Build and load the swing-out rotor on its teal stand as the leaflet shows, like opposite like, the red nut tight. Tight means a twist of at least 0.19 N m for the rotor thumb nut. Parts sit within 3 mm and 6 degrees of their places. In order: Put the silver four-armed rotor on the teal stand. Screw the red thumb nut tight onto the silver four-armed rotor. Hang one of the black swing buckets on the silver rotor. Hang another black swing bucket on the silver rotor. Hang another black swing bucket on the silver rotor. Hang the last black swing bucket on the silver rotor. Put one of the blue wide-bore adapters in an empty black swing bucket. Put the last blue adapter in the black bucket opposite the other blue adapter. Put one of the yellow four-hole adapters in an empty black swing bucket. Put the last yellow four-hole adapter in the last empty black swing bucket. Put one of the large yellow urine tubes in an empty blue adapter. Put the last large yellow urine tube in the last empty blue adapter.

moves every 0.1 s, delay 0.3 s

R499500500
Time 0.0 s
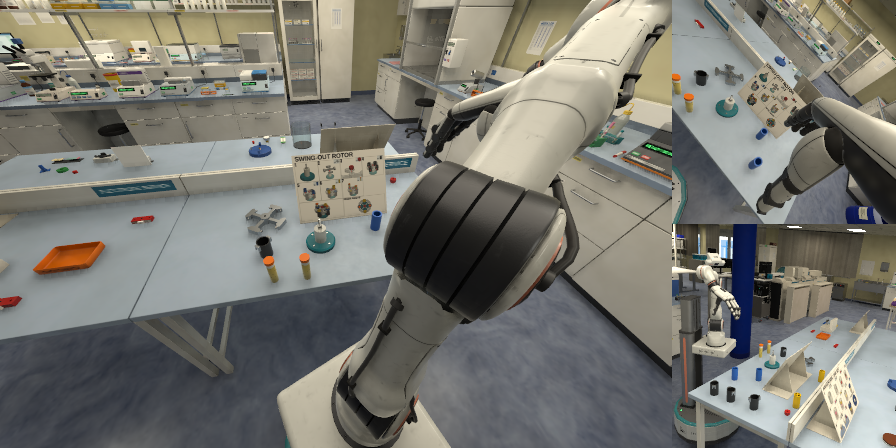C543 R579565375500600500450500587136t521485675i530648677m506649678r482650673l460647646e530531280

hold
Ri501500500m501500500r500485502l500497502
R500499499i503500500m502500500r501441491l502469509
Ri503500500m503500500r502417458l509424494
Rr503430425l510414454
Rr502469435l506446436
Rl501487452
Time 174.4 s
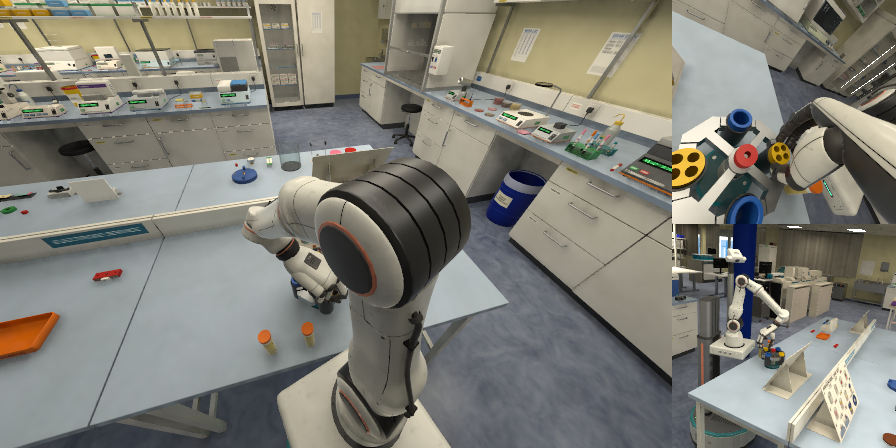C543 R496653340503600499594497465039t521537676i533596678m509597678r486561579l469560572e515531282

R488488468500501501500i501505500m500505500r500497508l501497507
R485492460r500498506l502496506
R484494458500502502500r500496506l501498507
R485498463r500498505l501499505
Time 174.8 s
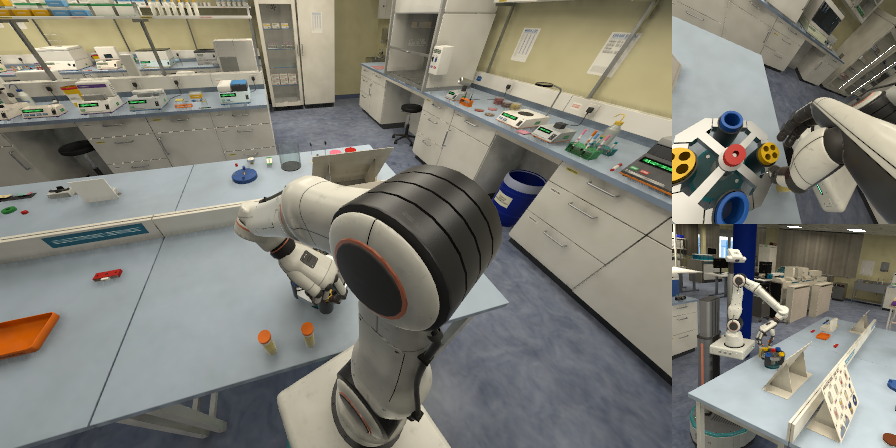C543 R494647335502600500594498465051t521530676i533603678m509603678r486560581l468559574e519531278

R489503470l500501504
R493507480498501501500r500500503l500500503
R497509489r500501502
R499507496r500501502
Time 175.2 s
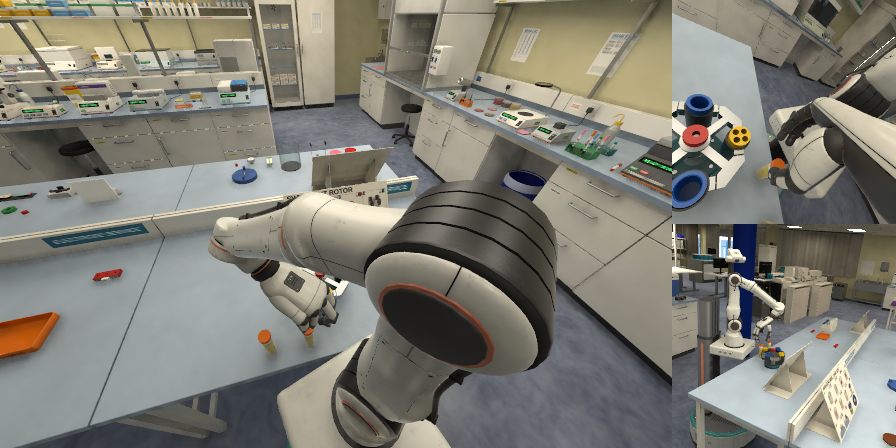C543 R487645318501600501593500463054t521529676i534604678m509604678r486556590l470555582e525531272

Rl501500500
hold
R501499500500500501500
hold
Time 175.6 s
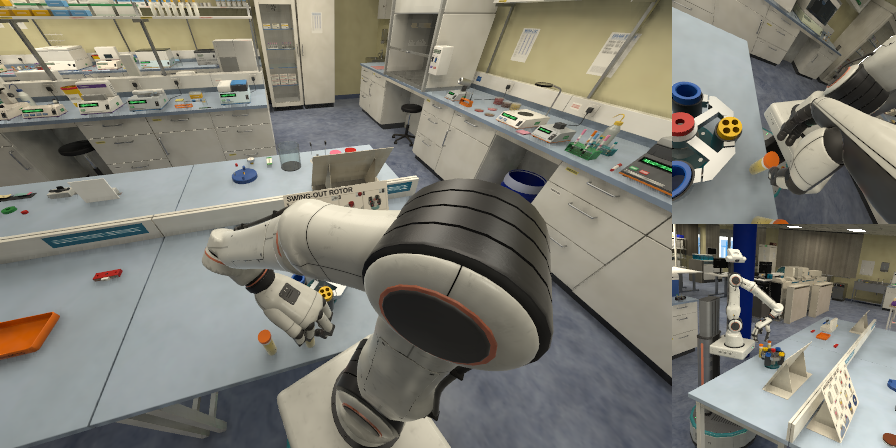C543 R485648314500600500593500463054t521529676i534604678m509604678r486557593l469555585e525531272

hold
hold
R500507501
R499513502
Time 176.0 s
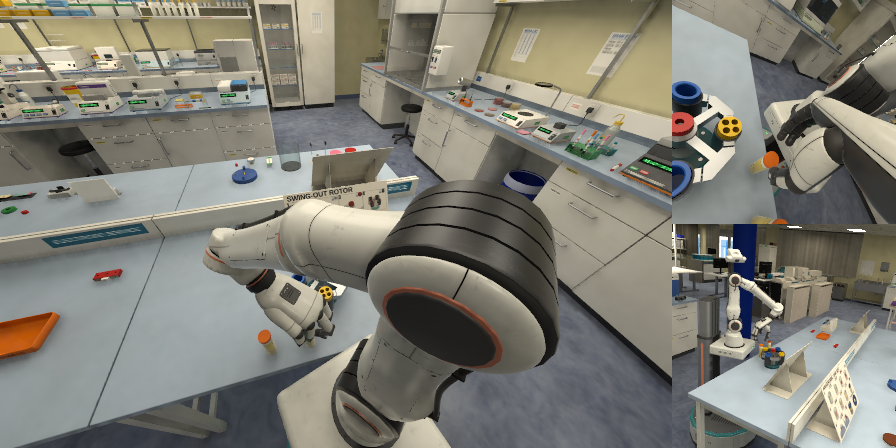C543 R485648314500600500593501463054t521529676i534604678m509604678r486557593l470556585e525531272

R499516502
R499516501
R500513500500500500500
R501510500
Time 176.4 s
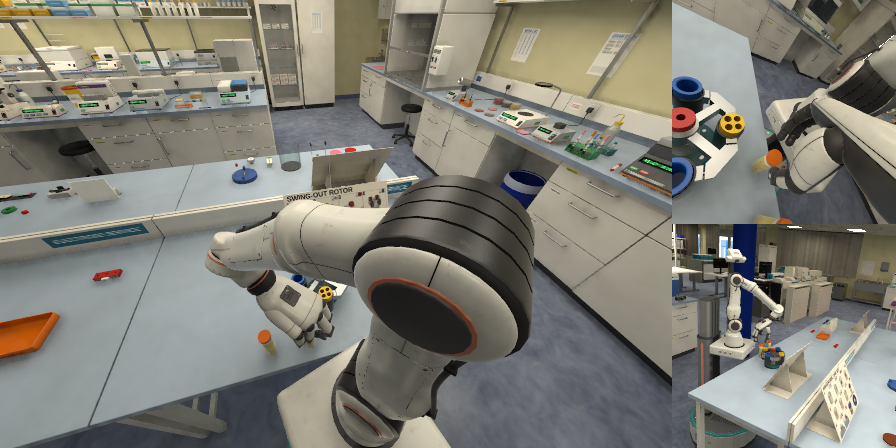C543 R485652314500600500593500463054t521529676i534604678m509604678r486557593l470556584e523531273

hold
hold
hold
hold
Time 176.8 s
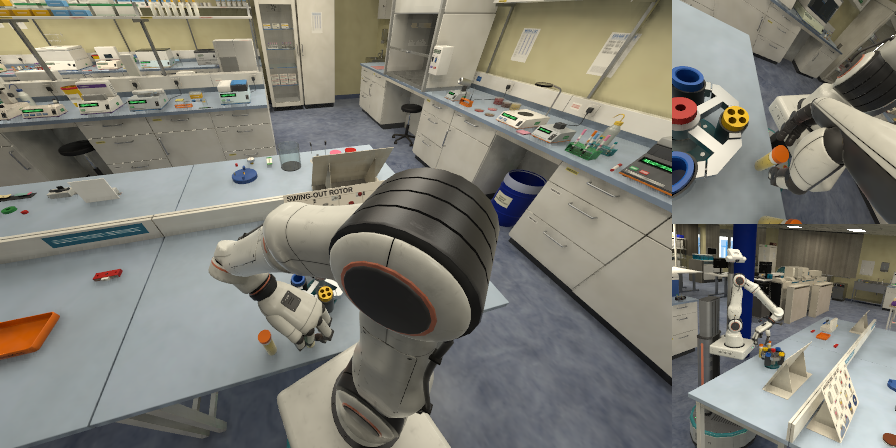C543 R484658315500600500593500462054t521529676i534604678m509604678r486557593l470556585e519531276

Rt500502500i500498500m500497500
Rt500508500i500492500m500492500
Rt500511500i500489500m500488500
Rt500511500i500489500m500488500
Rt500508500i500496500m500495500
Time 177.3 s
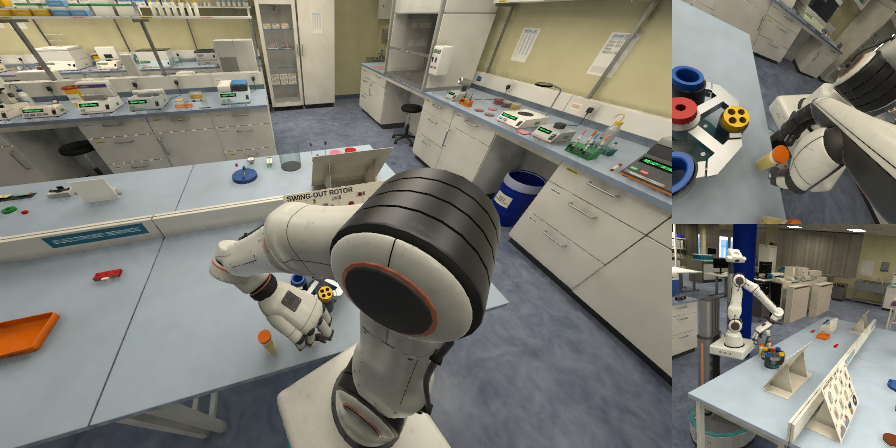C543 R484657315500600500593500462051t521530676i534603678m509602678r486557593l470556584e519531276

Rt500502500i500496500m500496500
Rt501504498i500498499m499496498
Rt502518494i499491497m499489495r500501497l500500497
Rt503531489i498486495m499484493r500500496l501500496
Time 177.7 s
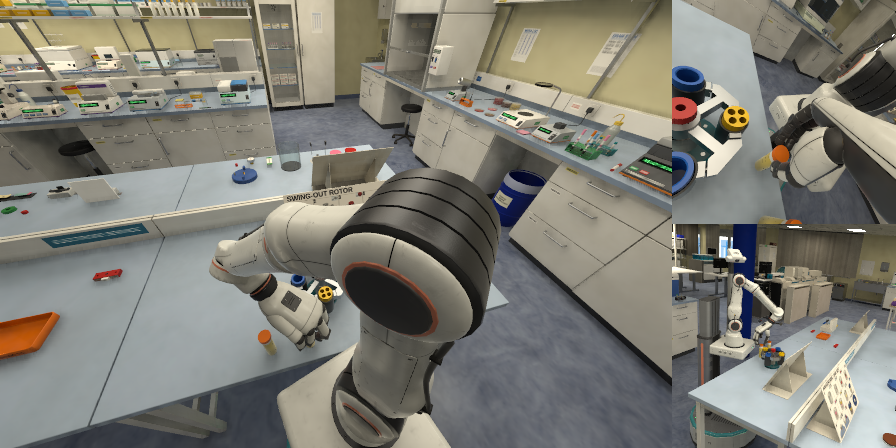C543 R484657315500600500593500462029t521541677i534592678m509592678r486557593l470556584e519531276

R500497500t503532489i498486496r500500496
R500492500t502524492i498489497m500487495r500500496l501501496
R501486500t501521494i498491498m500488496r500500496
R501480500t501520494r500501496l501501497
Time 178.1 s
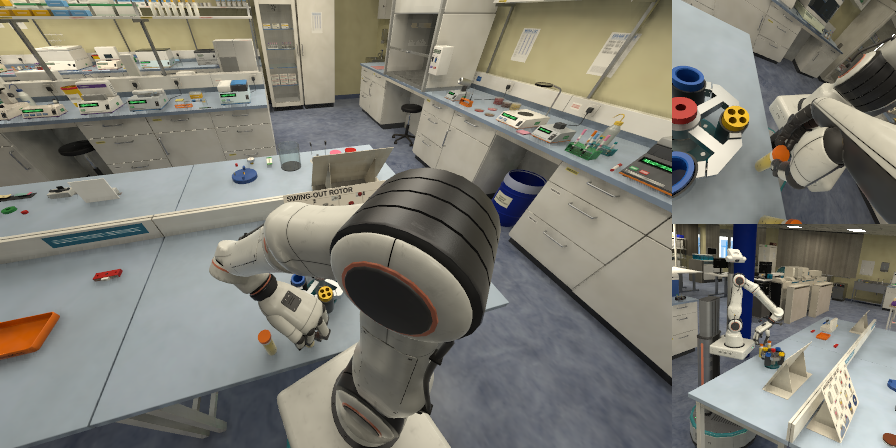C543 R484657315500600500593500462025t522543675i534589677m509590677r486557590l470556581e519531276

R501475500m499488495r499501496l500501497
R501473501
R500475501t501522494i498490497r499501496l500501497
R500479500
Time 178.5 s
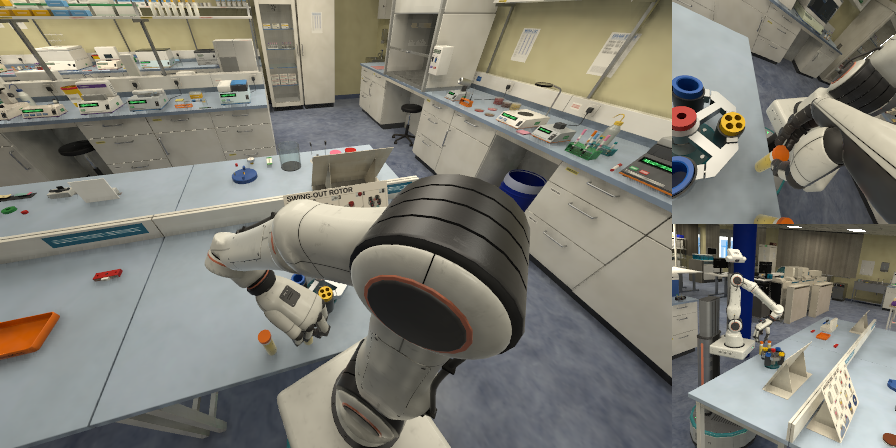C543 R484650314500600500593500463025t522543675i533589677m509590678r487557585l470557577e523531274

R500488500t501521493r500501497l500501497
hold
Rt500519494i499491497m500489496r500502499l500501499
hold
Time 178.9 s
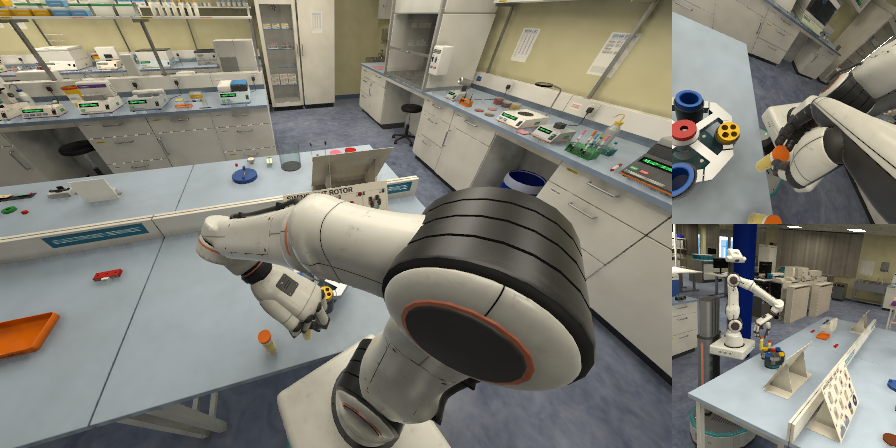C543 R484640314499600500593501462025t522543676i533589677m508590677r486558581l469558574e528531270

R501498500t500520494r499502499
R501490501
R500481503
R498472508
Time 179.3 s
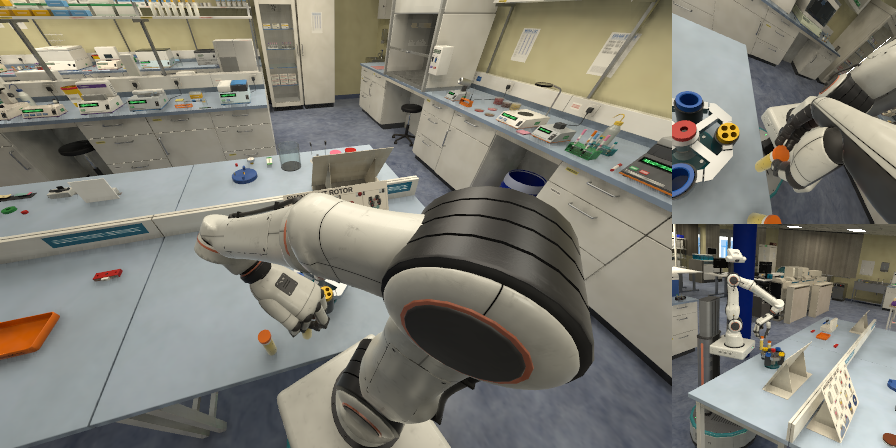C543 R484640315500600500593500462025t521543675i533588677m509590678r486560580l469559573e528531270

R496468515500500499500
R493469525
R490474535501500499500
R489482541
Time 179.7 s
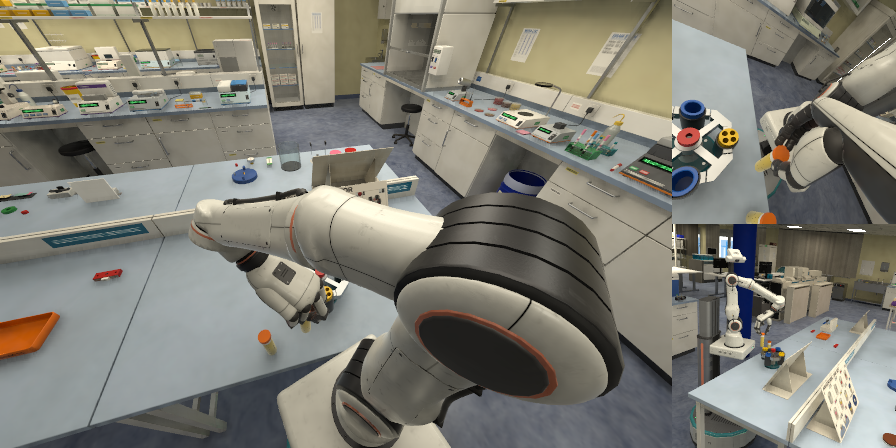C543 R484630317500600500593500462025t521543675i533588677m509590678r485561579l469559572e530531268

R488488545501500499500
R488494545
R488497542502500499500
R490500536
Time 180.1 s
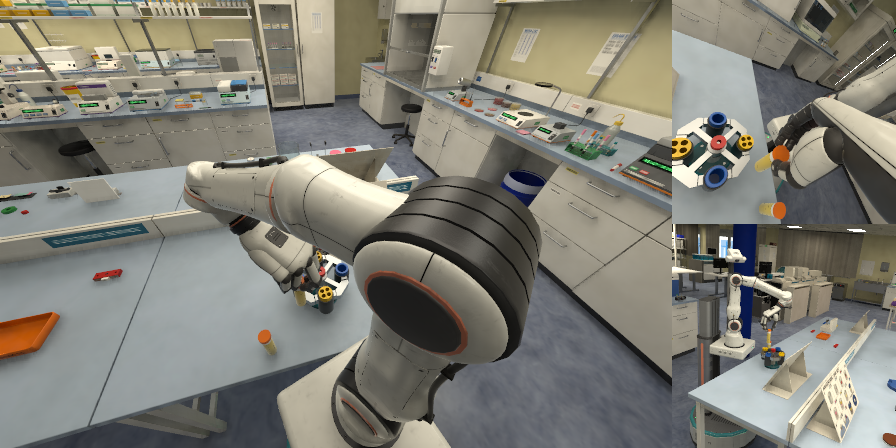C543 R480620332500600500593500462025t521543675i533588677m509590678r485561579l469559572e523531273

R493504529
R496507519
R498508510
R499505503
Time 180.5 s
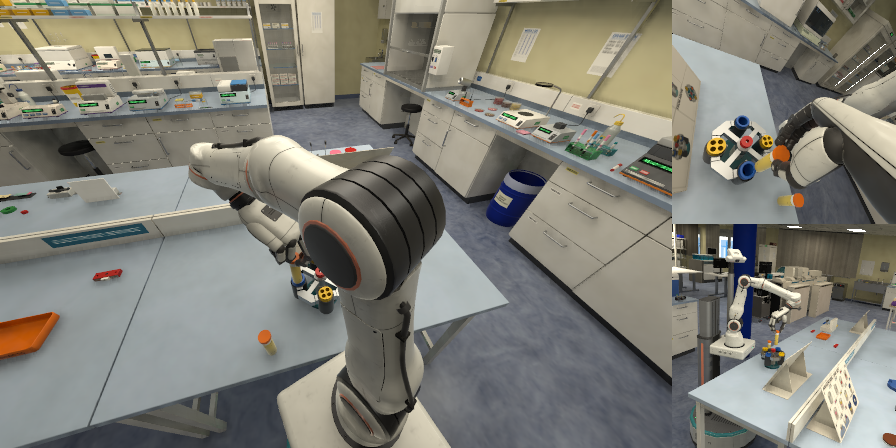C543 R475619349502600500592498462025t521543675i533588677m509590678r485561579l469559572e512532284

hold
R501499500
hold
hold
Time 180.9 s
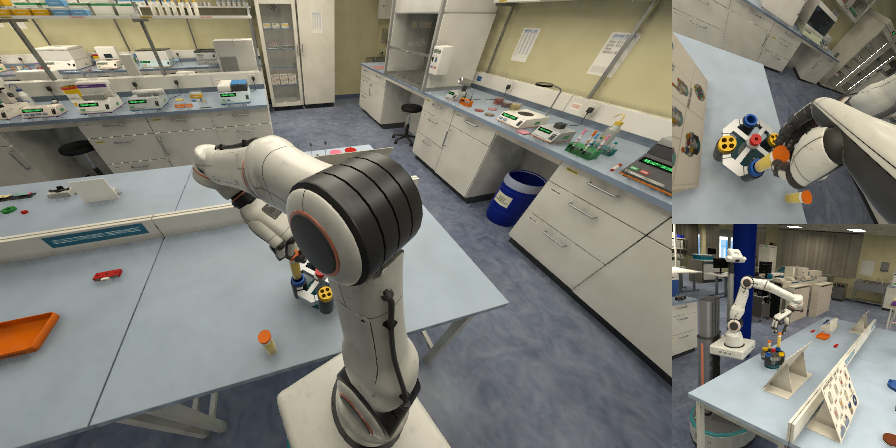C543 R474622353502600501592499462025t521543675i533588677m509590678r485561579l469559572e509533288

R502502501499500500500
R502505502498500499500
R501506502
R501506500499500500500m500488494
R501507499
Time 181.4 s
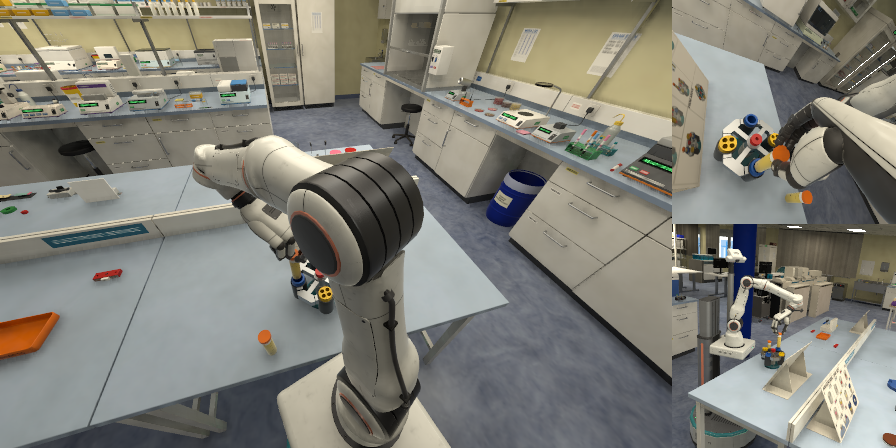C543 R474623353502600501593499462025t521543675i533588677m509590678r485561579l469559572e509533288

R501508499
R501512500
R501517500t501522493i498490497m499487495
R501522499
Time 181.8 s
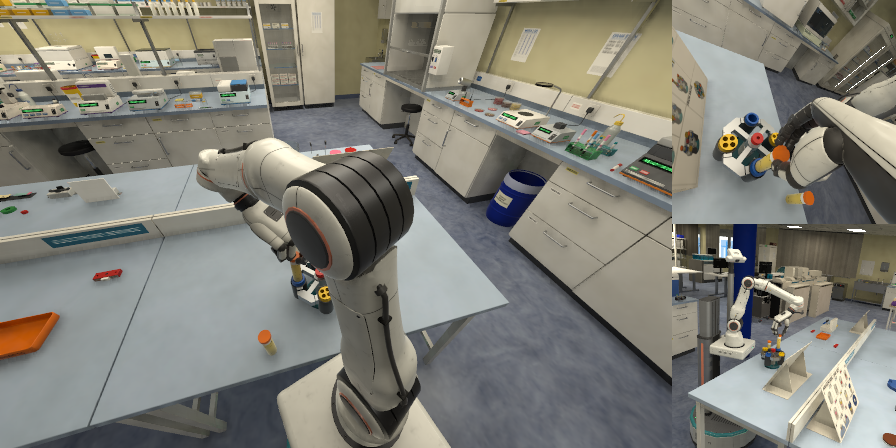C543 R474626354503600499593497462025t521543675i533588677m509590677r485561579l469559572e507534290

R501525499
R501524499
R501521499
R501513499
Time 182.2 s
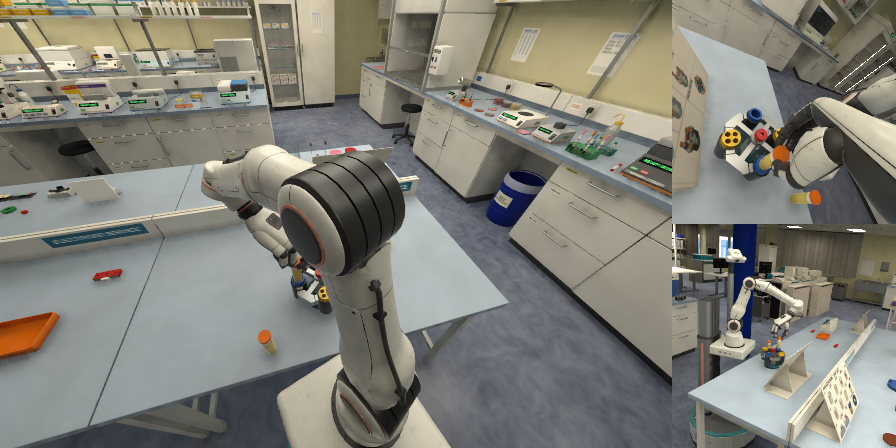C543 R474634353503600499592497462025t521543675i533588677m508590677r485561579l469559572e506535292

R501507500
R501504499
R502503499t501515496i499493498m500490496r500501499l500500499
Rt500513496i499494498
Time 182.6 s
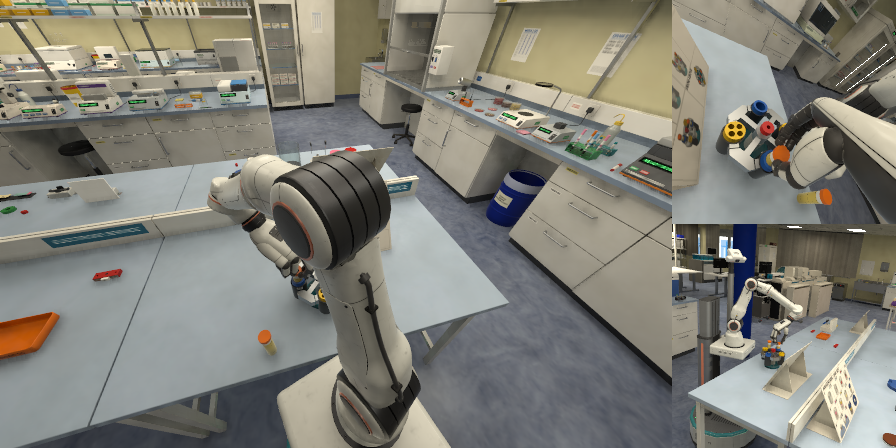C543 R474643353503600499593497462025t520543675i533588677m508590677r485561579l469559572e503536294

R501499500
Rt500514496l501500500
Rt501516496
Rt501518495i499493498m500490496
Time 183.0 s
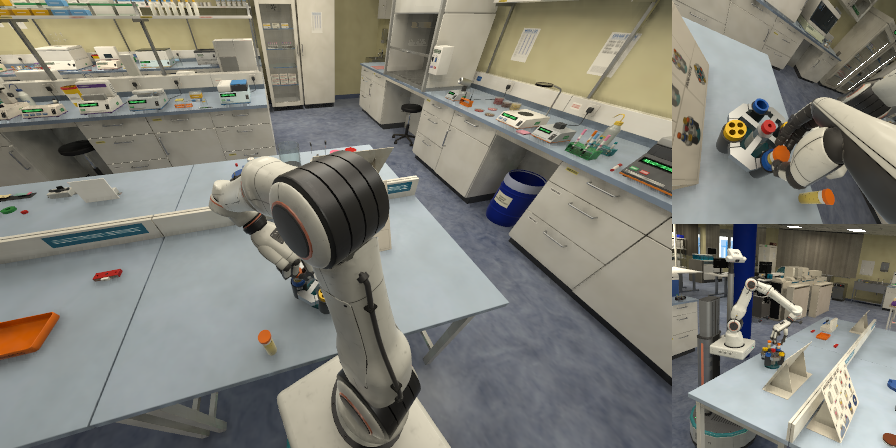C543 R474644353503600499593497462025t520543675i533588677m508590677r486561579l468560572e503536294

Rt501520495i499492498m500488496
Rt501515496i499494498m500491497
Rt500505499i500498499m500497499
R501498500t500499500i500501500m500500499l500500501
Rt500498500i500501500m500501500l500500501
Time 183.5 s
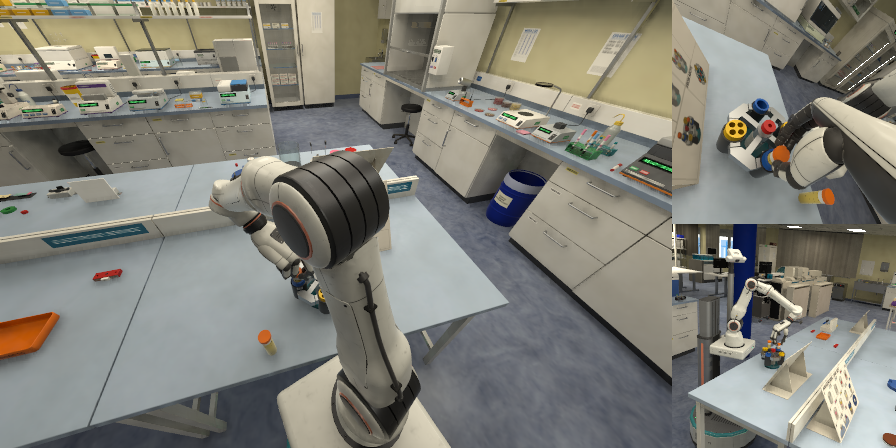C543 R474644353503600499593497462025t520543676i533588677m509590677r486561579l468560572e503536294

R501496499t500498500i500502500m500502500l501500500
R501489499t500498500i500503500m500502500l500500499
R500482496t500495500i500506500m500507500r500499502l501499501
R494486483t501495500i500507500l500500504
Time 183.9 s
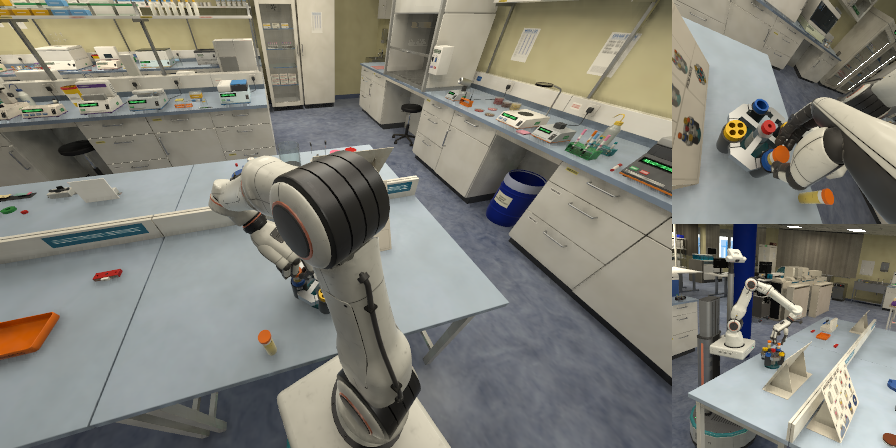C543 R474644353503600499593497462029t520540676i533589677m509592677r486561579l468560572e503536294

R488496469i500506501r500497509l501498505
R485502459500500500500t501498501r500498505l502497508
R483504455500500501500r500498509l501498505
R483504454r500499507
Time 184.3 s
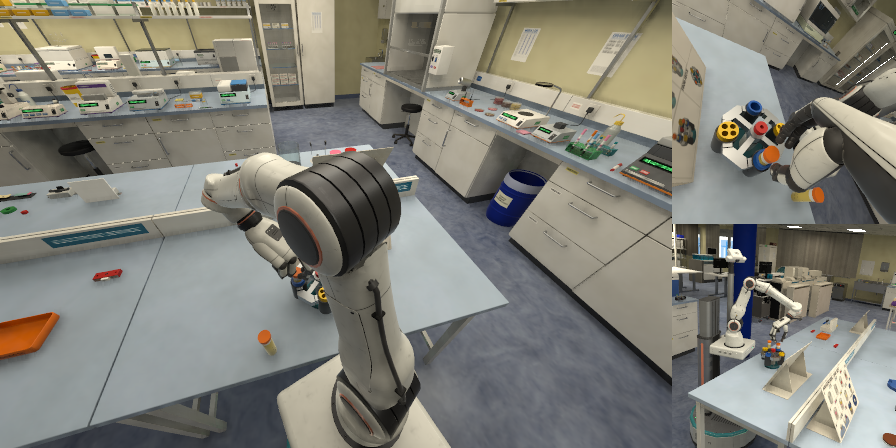C543 R472639349502600499593498462041t520535676i533596677m509598678r486560581l468559574e505535291

R483505454499500502500r500499506l500500502
R484507456499500502500r500500503l501500502
R485508459l501500502
R487509465l501500502
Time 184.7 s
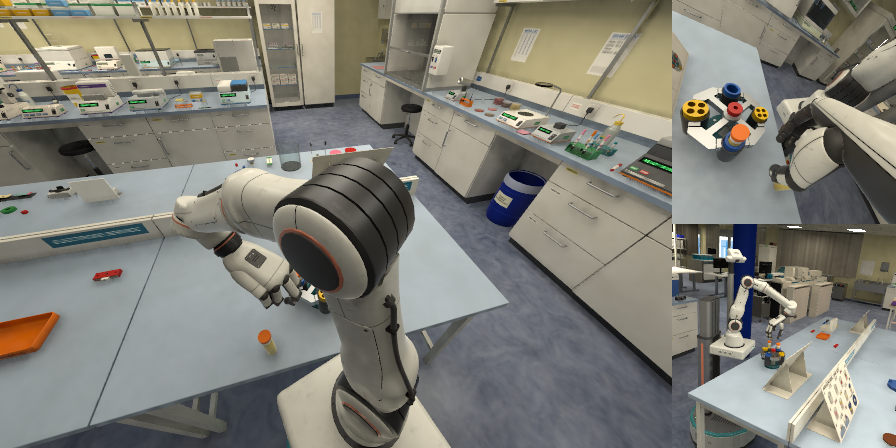C543 R464641329502600501593499463044t521534677i533599678m509599678r486557592l469557580e507533285

R490510472
R494511482l500499502
R497510490
R499506496499500502500
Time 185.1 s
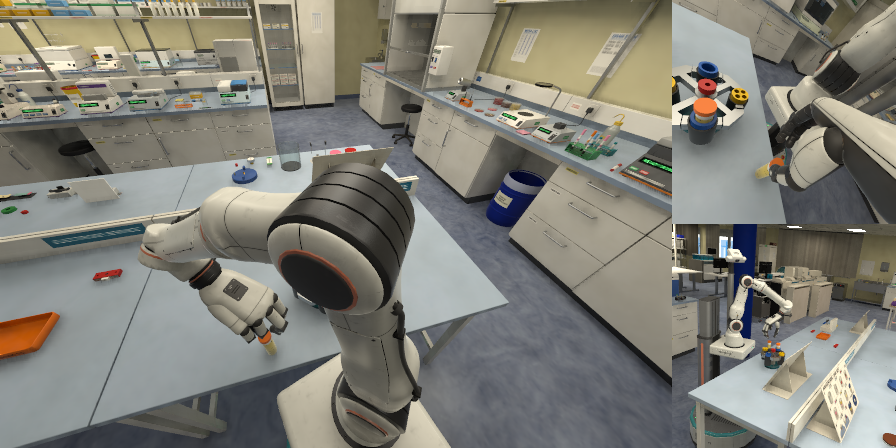C543 R457644313501600501593499463044t521534677i533599678m509599678r486557594l470556583e507533281

Rl501500500
Rl501500500
hold
hold
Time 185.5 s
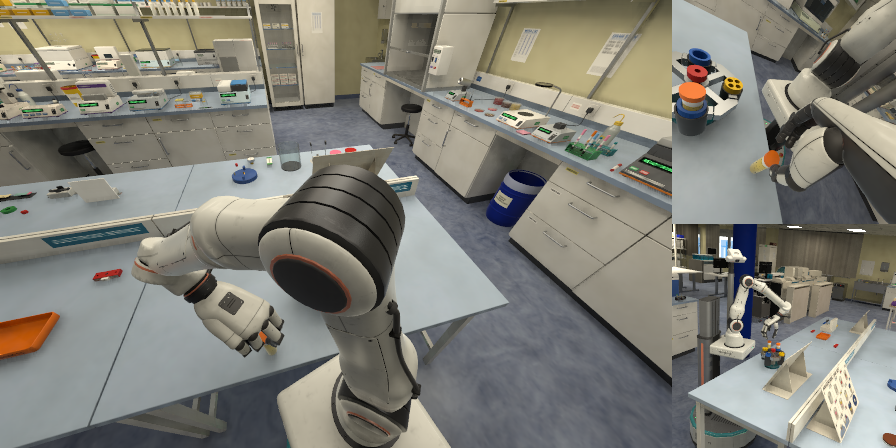C543 R456648309500600501593500463044t521534677i533599678m509599678r486557594l469555585e505533281

R501506501t500497500i500503500m500503500
R501513502
R501516501500501499500i500503500
R501516500
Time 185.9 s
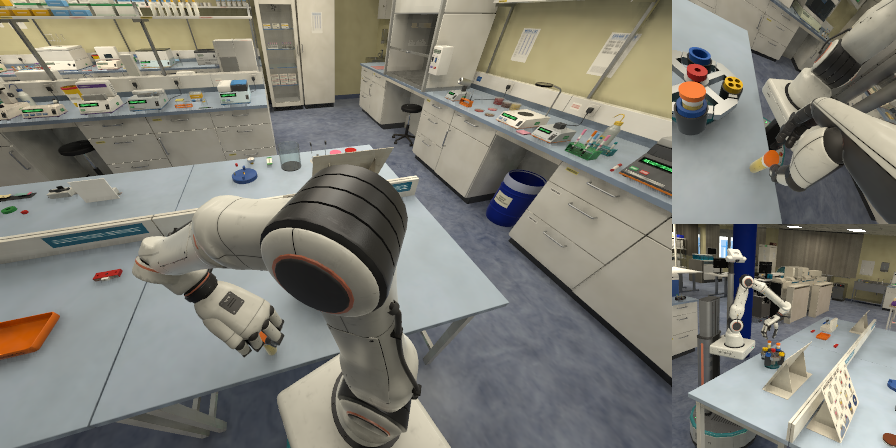C543 R455648309499600500593501463044t521534677i533599678m509599678r486557594l470555584e505533281

R501513500
R501509500
R501504500
hold
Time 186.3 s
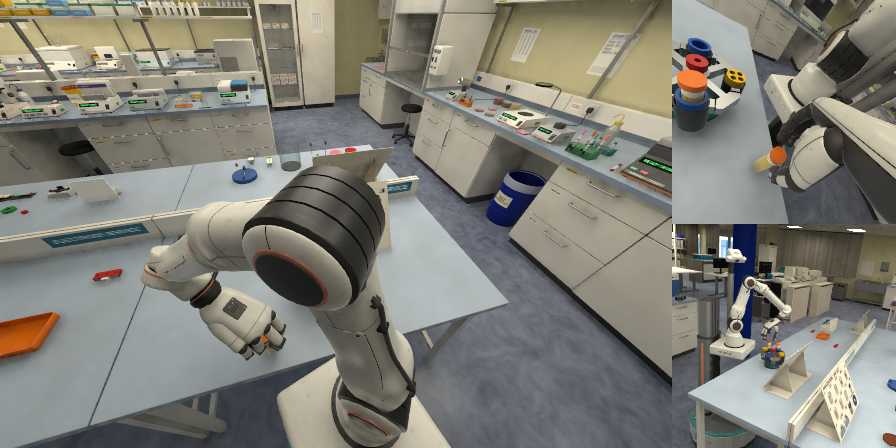C543 R456656309501600500592499462050t521531677i533602678m509602678r486557594l470555584e501534283

R501499501
hold
Rt501504500i500497500m500498500
Rt501510500i500492500m500492500
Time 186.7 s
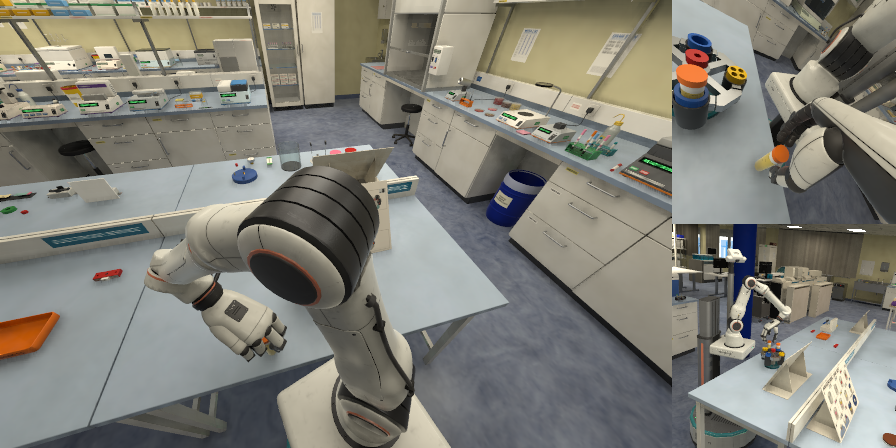C543 R455657309501600500592500462050t521531677i533602678m509602678r486557594l470555584e500534283

Rt501513500i500488500m500489500
Rt500501500i500499500m501500500
Rt500510498i500495499m500496499r500500498l500500499
Rt502523493i499489497m499490496r500500496l501500496
Rt503537487i498481494m499481493r500500496
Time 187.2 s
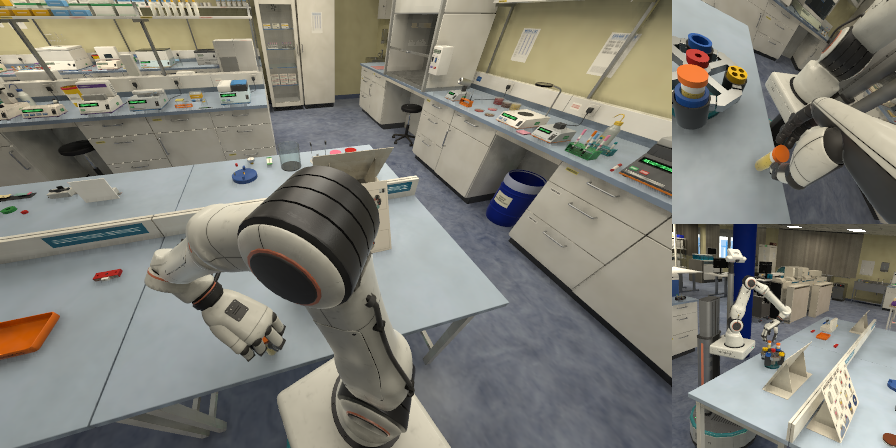C543 R455657309500600500592500462034t522540677i534594678m509595678r486557594l470555584e500534283

Rt504535486i497482494m499482493r500500496l501501496
R501499500t503534487r500500496l501501496
R501496500t503532488i497484495r500501496
R501492500t503531488r500501496l500501497
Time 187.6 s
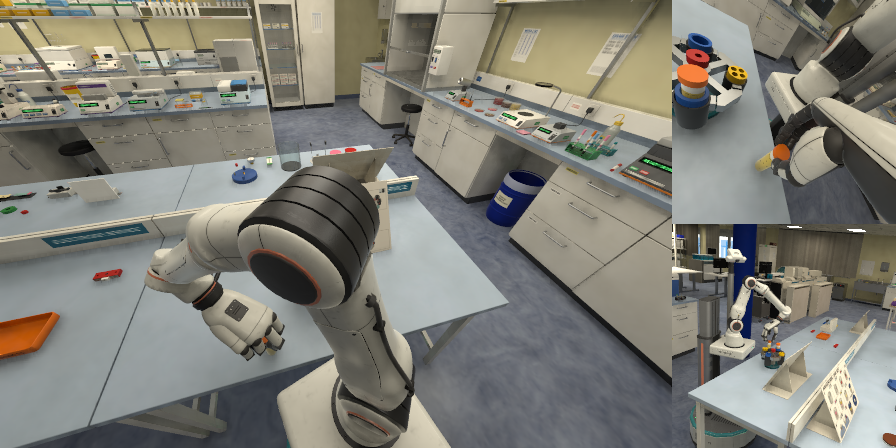C543 R455657309500600500592500462025t522546676i534591677m508593677r486557590l470556581e500534283

R501485500t503529489i498485495m500485494r500501496l500501497
R501480500t502527490i498486496m500486495r500501496l500501497
R501475500t502525491i498487496r499501496l500501497
R501472500m500487495r499501497
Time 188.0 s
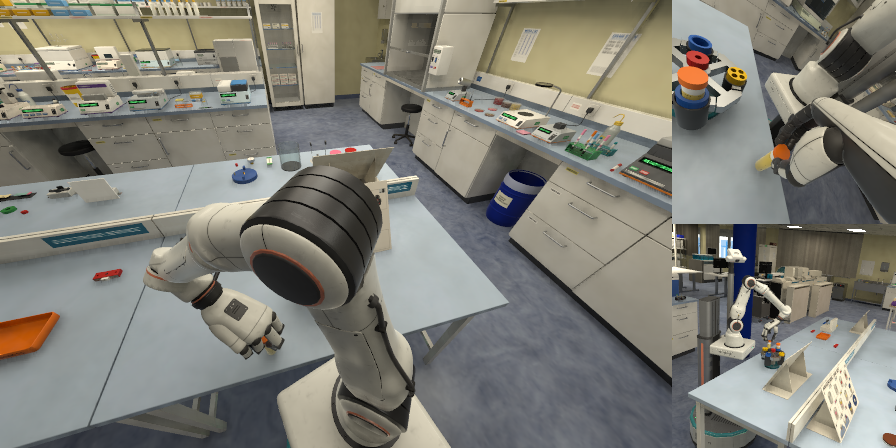C543 R455656309500600500593500462024t522546676i533590677m508592677r486558585l470557577e501534283

R501474500t502523492i498488496r499502498l500501498
R501479500i498488497l500501499
R501488501r500502499
Rt501523493
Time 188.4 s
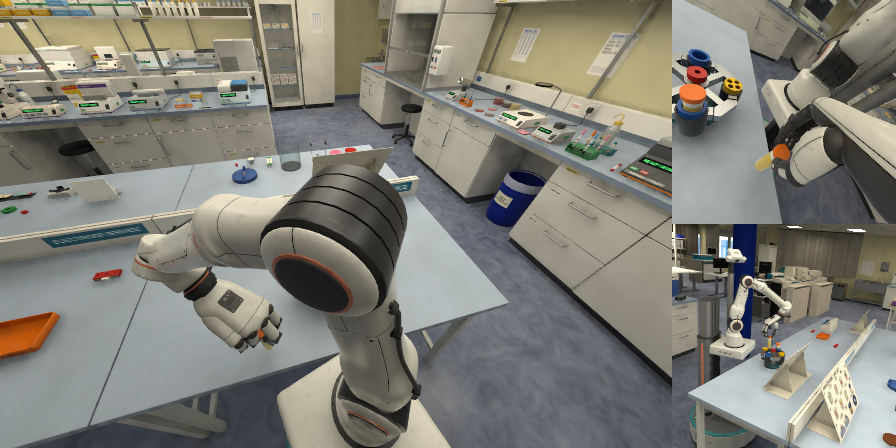C543 R455645309500600500593500462025t522546676i534591677m508593677r486559581l469558573e506533281

Rt501522493
Rm500488496
R501498500
R502489501t501521493i498490497m500489496
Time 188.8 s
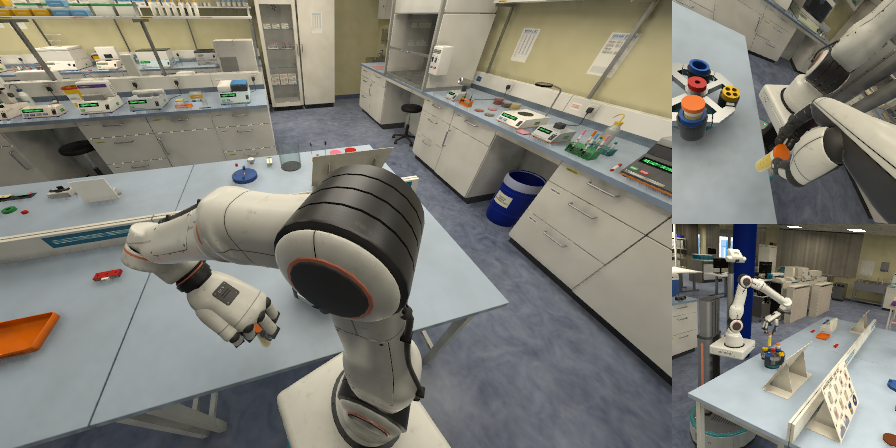C543 R455640309500600500592500462025t522546676i534591678m508593677r486560580l469559572e508532280

R504479503
R510472508t501520494
R516468515
R523470523499500499500
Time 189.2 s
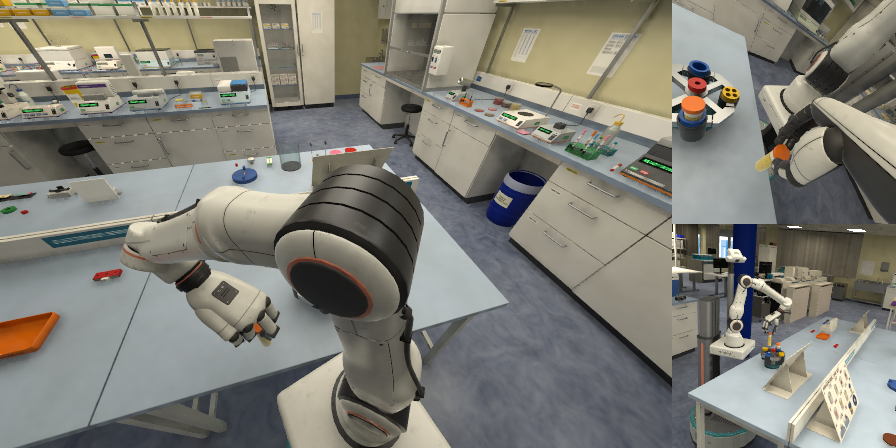C543 R456638310500600500593500462025t521545676i534590678m508593677r486561580l469559572e509532279

R529474529
R533481533
R535486535501500498500
R536490536
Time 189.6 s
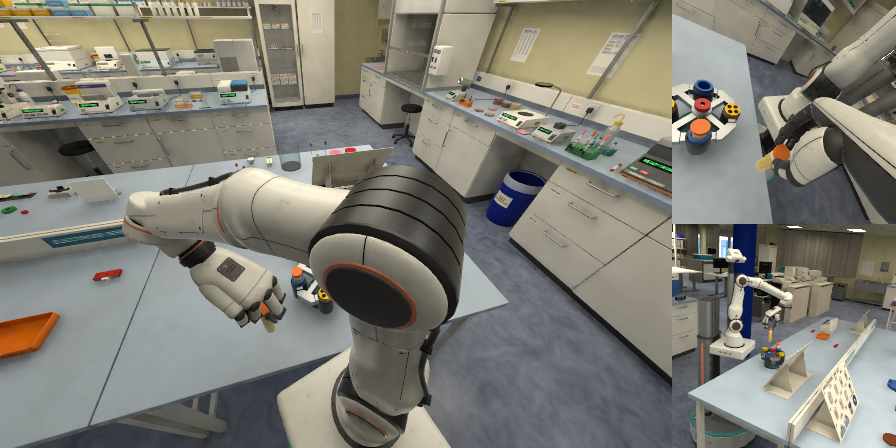C543 R462625316500600499593500462025t521545676i533590678m508592677r486561580l469559572e516531277

R536492536
R536493536501500497500
R537493537
R536494537
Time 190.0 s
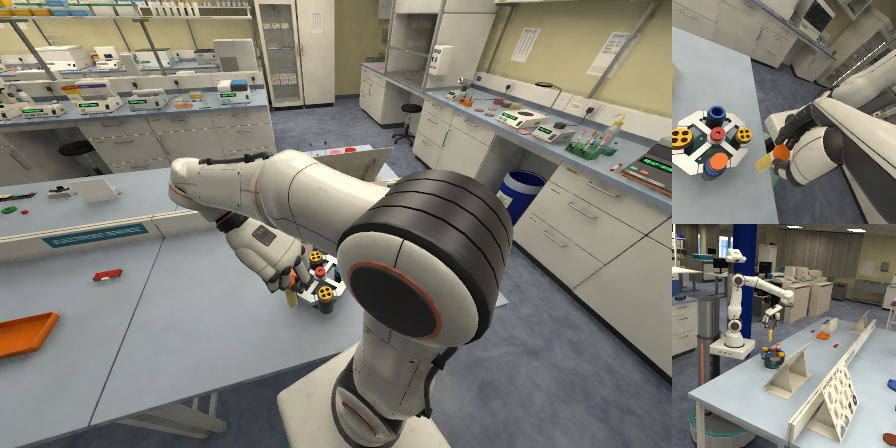C543 R476618330500600499592500462025t521545676i533590678m508592677r486561580l469559572e521531275

R537496536501499498500
R536499535
R534503534
R527508527
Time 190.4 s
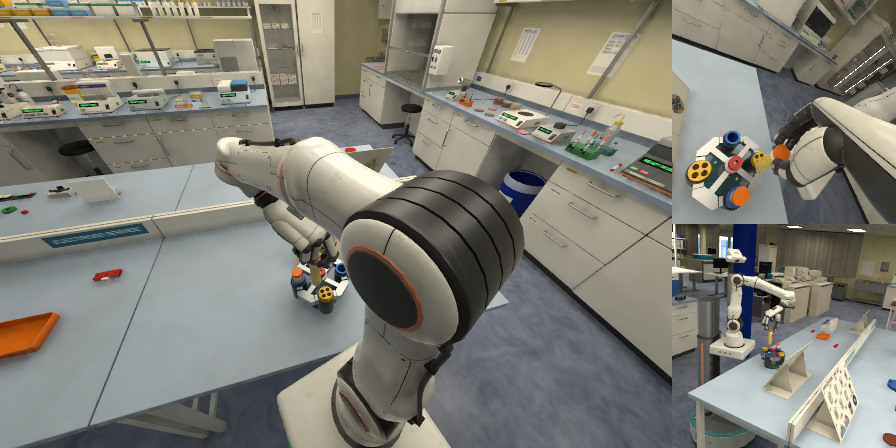C543 R492615346501600498592498462025t521545676i533590678m508592677r486561580l469559572e521531276

R521513520
R513514512
R506513506501500499500
R502507502
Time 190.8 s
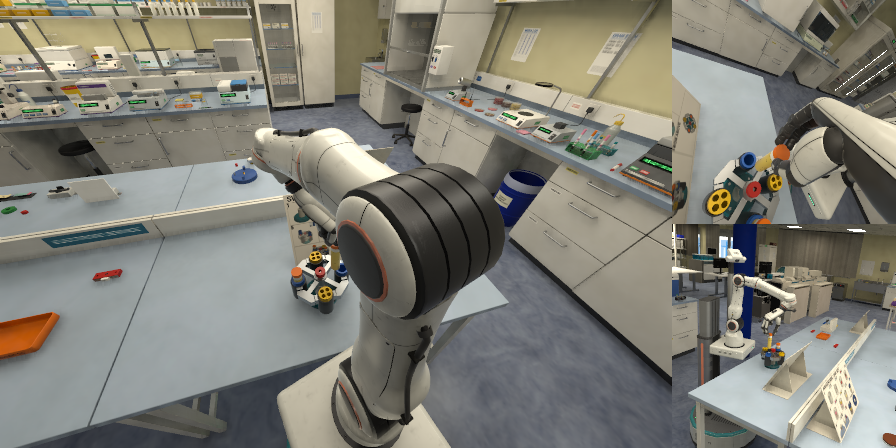C543 R506617359502600498593497462025t521545676i533590678m508592677r486561580l469559572e519531280

hold
R501499499
hold
hold
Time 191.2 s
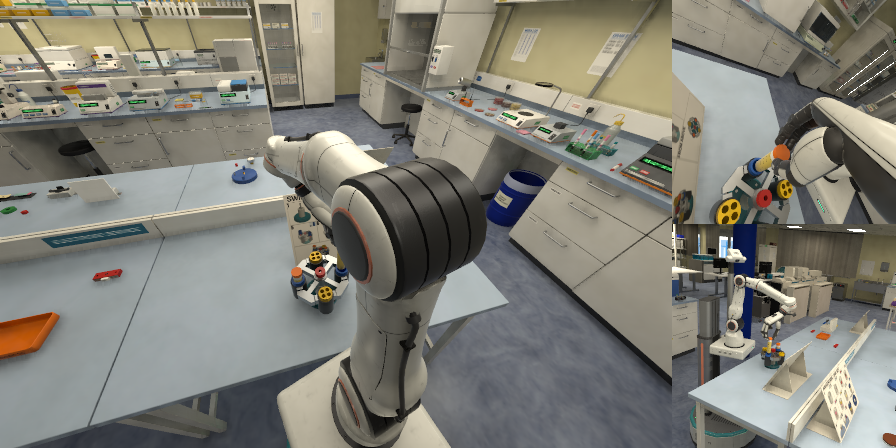C543 R509622363503600498593497462025t521545676i533590678m508592677r486561580l469559572e518531283

hold
R502503500
R503506499
R502507499
R501506499
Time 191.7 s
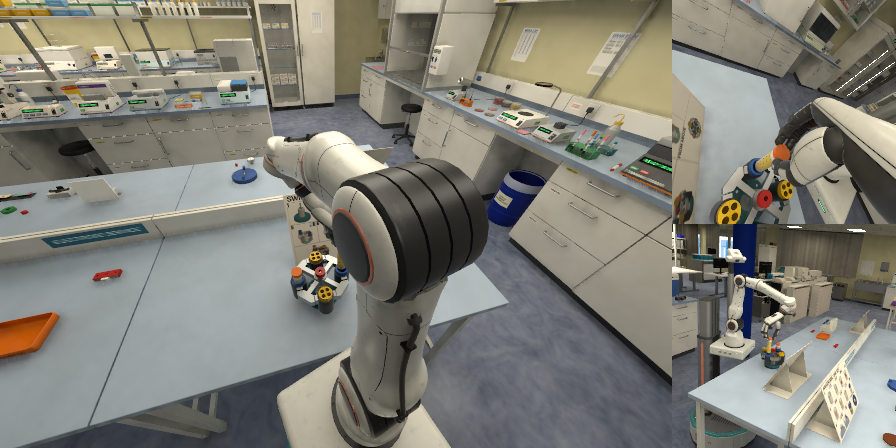C543 R509622363503600499593497462025t521545676i533590678m508592677r486561580l469559572e518531283

R500507499
R500508499
R501512500
R501517500
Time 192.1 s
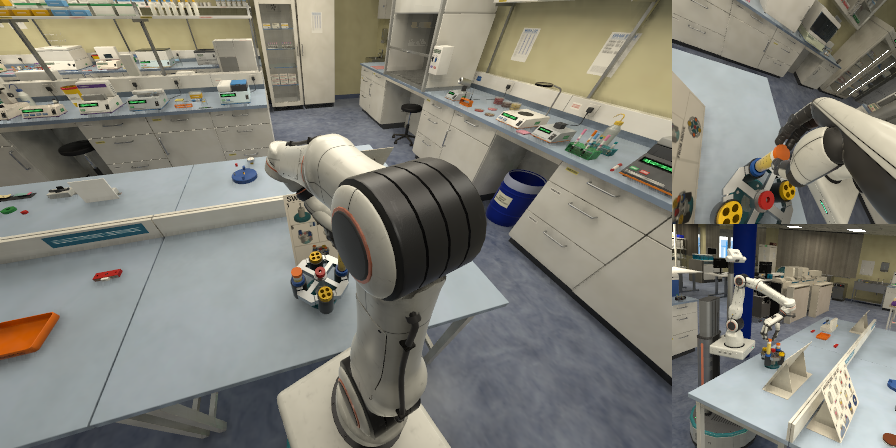C543 R510625363503600499593497462025t521545676i533590678m508592677r486561580l469559572e518531283

R500522499
R500525499
R500524499
R500521499
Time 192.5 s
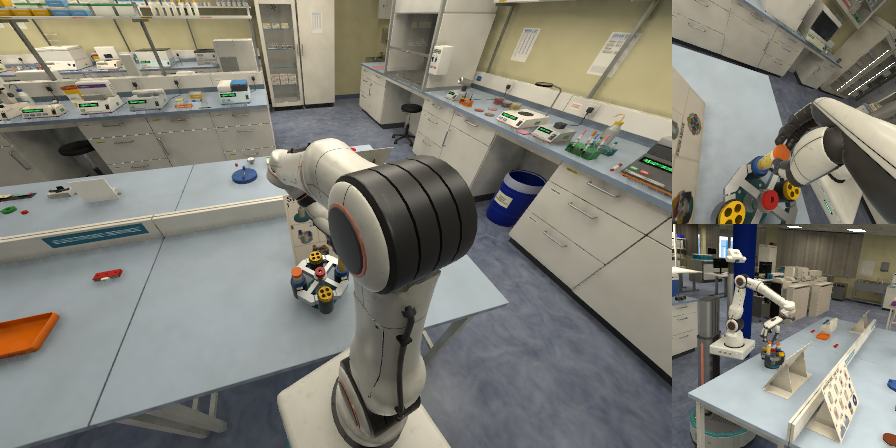C543 R510631363503600499593497462025t521545676i533590678m508592677r486561580l469559572e517532285

R501513499
R501508499
R501504499
R501503500
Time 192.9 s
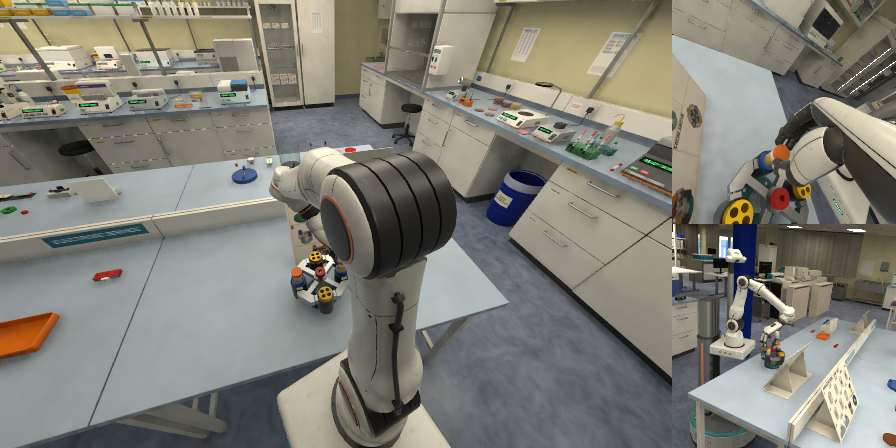C543 R510642363504600499593496462025t521545676i533590678m508592677r486561580l469559572e515532289

hold
hold
R500500499
hold
